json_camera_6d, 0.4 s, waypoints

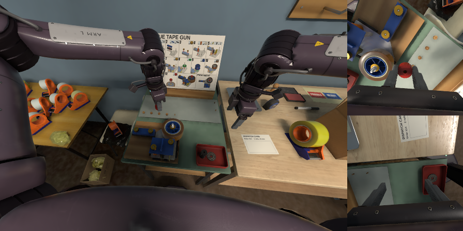R 255 6 503, 0 61 79, -10 79 -60, 90. L -75 -47 568, 0 60 80, -38 -74 56, 31. Base. Head 6 53. Camera 1437, 0 -60 -80
{"right": {"position": [0.255, 0.006, 0.503], "rotation": [0.995, 0.077, -0.059, -0.097, 0.791, -0.605], "gripper": 0.090}, "left": {"position": [-0.075, -0.047, 0.568], "rotation": [-0.924, 0.305, -0.230, -0.382, -0.738, 0.556], "gripper": 0.031}, "base": [0.000, 0.000, 0.000], "head": [0.099, 0.918]}

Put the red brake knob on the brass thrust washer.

{"right": {"position": [0.255, 0.005, 0.503], "rotation": [0.995, 0.077, -0.059, -0.097, 0.791, -0.604], "gripper": 0.090}, "left": {"position": [-0.011, 0.007, 0.530], "rotation": [-0.635, 0.616, -0.466, -0.772, -0.507, 0.383], "gripper": 0.022}, "base": [0.000, 0.000, 0.000], "head": [0.101, 0.918]}
